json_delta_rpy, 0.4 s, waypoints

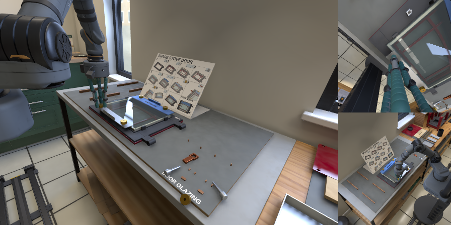R 433 199 65, 0 0 -100, 100 4 0, 23. Base. Camera 123 -526 385, 67 61 -43, 69 -72 7

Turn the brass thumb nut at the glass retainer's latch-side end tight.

{"arm": {"position": {"x": 0.4, "y": 0.4, "z": 0.2}, "rotation": {"roll": 0.0, "pitch": 0.0, "yaw": -52.1}, "grip": 0.11}, "base": {"forward": 0.0, "left": -0.7, "turn_left": 0.0}}
